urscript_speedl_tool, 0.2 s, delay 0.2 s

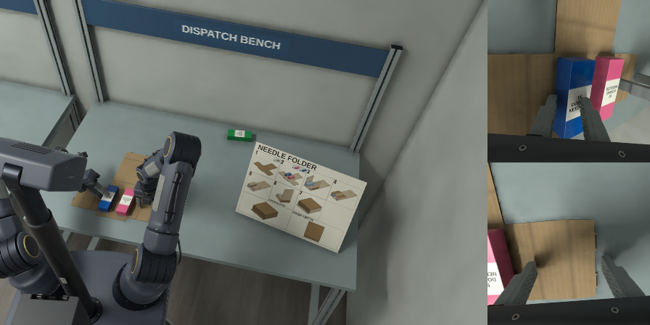R -240 1440 943, -5 100 1, 98 5 -19, 80. L -427 1428 978, 62 78 -12, 76 -63 -15, 29. Base. Camera 1462, 6 77 63, 100 -8 0

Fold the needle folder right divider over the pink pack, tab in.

speedl(in_tool([0.000, -0.017, 0.006, 0.00, 0.00, 0.00]), a=5) # right
rq_move(69) # right
speedl(in_tool([-0.002, -0.007, 0.011, 0.00, 0.00, 0.00]), a=5) # left
rq_move(187) # left
set_base([0.000, 0.000, 0.00])
